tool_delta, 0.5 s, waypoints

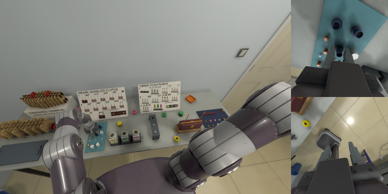R 436 609 204, 0 100 0, 90 0 -44, 53. L -424 874 401, 1 100 0, 94 0 34, 28. Base. Camera 911, 0 73 69, 100 0 0

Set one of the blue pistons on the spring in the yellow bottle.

R500500500 L500500500500500500483 B500500500
